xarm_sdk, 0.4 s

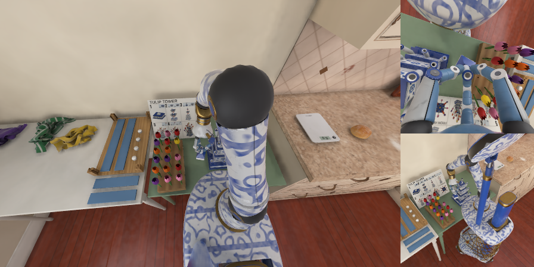R 323 118 281, -37 8 -93, 21 98 1, 12, tips 0 -15 146, 12 7 145, -12 7 145. Base. Camera 11 146 866, 57 -4 -82, -7 -100 0
arm.set_servo_cartesian([322.6, 118.2, 280.6, 179.6, -22.1, 168.1])
arm.set_gripper_position(75)
arm.move_thumb(0.0, -14.9, 145.7)
arm.move_index(12.2, 6.8, 145.1)
arm.move_middle(-12.1, 6.7, 145.3)
base.move(0.0, 0.0, 0.0)

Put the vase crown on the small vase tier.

arm.set_servo_cartesian([369.0, 62.6, 353.3, 180.3, -21.4, 173.1])
arm.set_gripper_position(0)
arm.move_thumb(0.0, -3.4, 140.1)
arm.move_index(2.2, -2.2, 138.1)
arm.move_middle(-1.1, -2.3, 138.3)
